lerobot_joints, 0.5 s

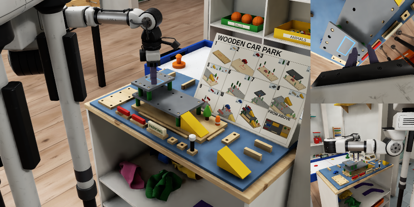R joints -17 90 88 120 -91 -92 -27, 552 -285 164, 1 0 -100, -97 -26 -1, 30. Torso joints 673. Base. Camera -668 -538 757, 85 18 -49, 18 -98 -4
{"j1.pos": -17.3, "j2.pos": 90.1, "j3.pos": 87.8, "j4.pos": 119.7, "j5.pos": -90.9, "j6.pos": -92.1, "j7.pos": -27.3, "grip.pos": 27, "t1.pos": 673.2, "forward.pos": 0.0, "left.pos": 0.0, "turn_left.pos": 0.0}

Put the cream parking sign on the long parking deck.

{"j1.pos": -13.4, "j2.pos": 88.8, "j3.pos": 89.8, "j4.pos": 125.2, "j5.pos": -89.0, "j6.pos": -91.1, "j7.pos": -14.8, "grip.pos": 27, "t1.pos": 673.2, "forward.pos": 0.0, "left.pos": 0.0, "turn_left.pos": 0.0}
